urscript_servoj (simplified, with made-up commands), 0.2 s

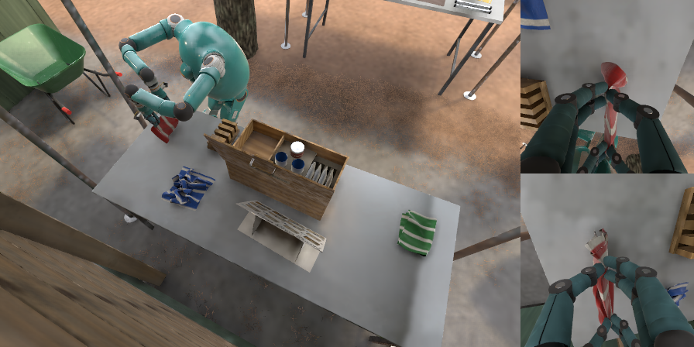R joints 112 23 -73 96 96 -82 -25, 371 132 179, -8 15 -99, -52 84 17, 0, tips 0 -12 146, 12 2 146, -12 2 147. L joints 95 61 -62 102 -89 104 4, 480 200 179, -8 13 -99, 51 -85 -16, 0, tips 0 7 147, 12 -7 147, -12 -8 147. Torso joints 424. Base. Camera 500 1411 1382, -25 -43 -87, -83 55 -3
right: servoj([1.9525, 0.4017, -1.2662, 1.6682, 1.6679, -1.4392, -0.4438])
right: rq_move(255)
right: set_thumb([0.000, -0.012, 0.146])
right: set_index([0.012, 0.002, 0.146])
right: set_middle([-0.012, 0.002, 0.147])
left: servoj([1.6603, 1.0574, -1.0865, 1.7874, -1.5506, 1.8122, 0.0711])
left: rq_move(255)
left: set_thumb([0.000, 0.007, 0.147])
left: set_index([0.012, -0.007, 0.147])
left: set_middle([-0.012, -0.008, 0.147])
set_torso([0.424])
set_base([0.000, 0.000, 0.0000])

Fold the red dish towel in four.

right: servoj([1.9471, 0.4060, -1.2663, 1.6686, 1.6692, -1.4389, -0.4484])
right: set_thumb([0.000, 0.005, 0.138])
right: set_index([0.012, -0.009, 0.140])
right: set_middle([-0.012, -0.012, 0.140])
left: servoj([1.6589, 1.0526, -1.0884, 1.7817, -1.5554, 1.8098, 0.0685])
left: set_thumb([0.000, -0.013, 0.136])
left: set_index([0.012, 0.008, 0.140])
left: set_middle([-0.012, 0.006, 0.140])
set_base([0.000, 0.000, -0.0005])
